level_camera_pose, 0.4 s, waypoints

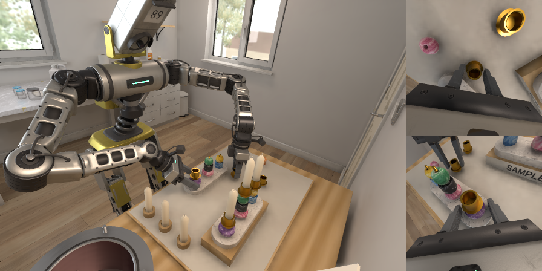R 4 503 594, 78 62 14, 17 0 -98, 59. L 171 510 669, 0 100 0, 0 0 -100, 42. Base. Camera 1372, 4 47 88, 100 -7 0
R501626398578562514517500402059 L543627417500600500500500400042 B500500500

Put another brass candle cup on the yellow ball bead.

R501626399578561514517500402059 L543627417500600500501500400042
